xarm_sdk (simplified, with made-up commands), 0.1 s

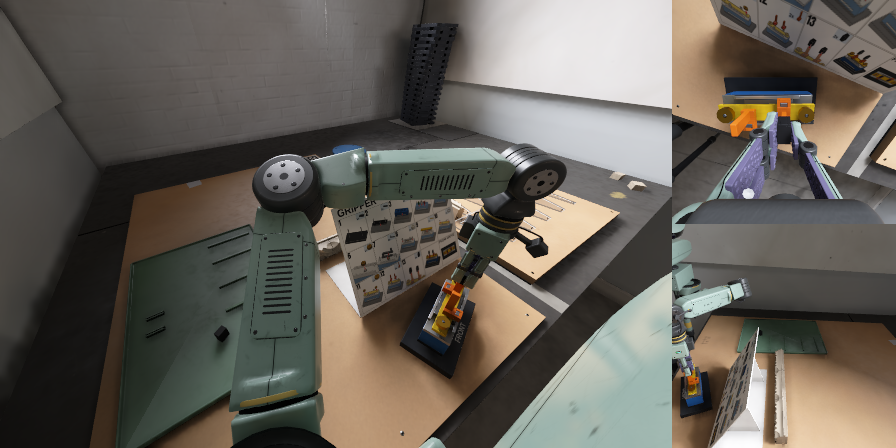R 363 -461 177, 2 0 -100, 36 -93 0, 15. Base. Camera 230 -45 577, 67 -41 -62, -52 -86 0
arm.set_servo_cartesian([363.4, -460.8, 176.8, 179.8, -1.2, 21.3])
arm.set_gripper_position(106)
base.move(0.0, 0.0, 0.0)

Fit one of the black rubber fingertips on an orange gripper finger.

arm.set_servo_cartesian([363.4, -460.8, 171.8, 179.7, -1.2, 21.3])
arm.set_gripper_position(49)
